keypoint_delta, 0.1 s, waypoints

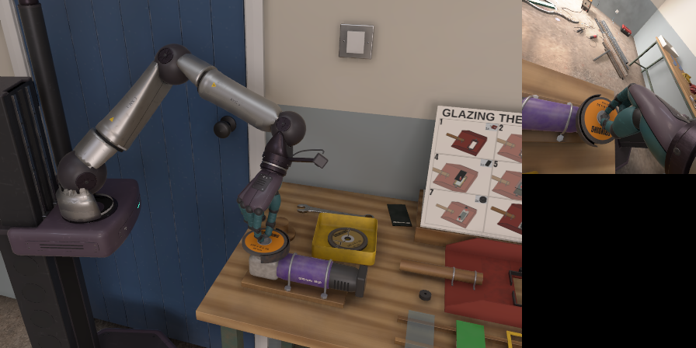R -3 617 880, 1 100 -1, -62 0 -78, 4, tips 16 34 124, 16 60 125, 6 45 63, -10 43 56, -22 41 51. Base. Camera 735, -1 47 88, 100 2 0

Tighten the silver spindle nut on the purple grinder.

R501501499498500493496500510t503520493i504480492m500499501r500499500l500500500 B500500500
